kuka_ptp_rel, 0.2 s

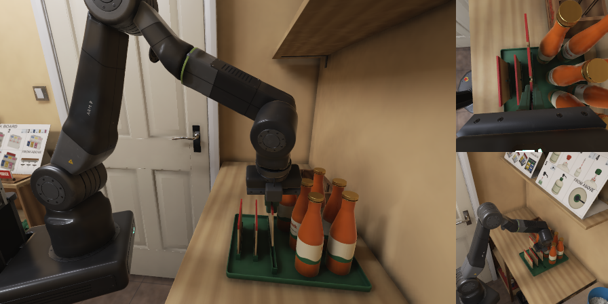R joints 27 35 81 25 63 77, 524 -208 137, 21 31 -93, 90 -44 6, 3. Torso joints 463. Base. Camera 281 -590 414, 31 90 -29, 94 -33 -1

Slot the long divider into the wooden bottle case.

PTP_REL {A1 -4.94, A2 -2.05, A3 -0.15, A4 -0.46, A5 0.12, A6 5.60}
GRIP(0.0)
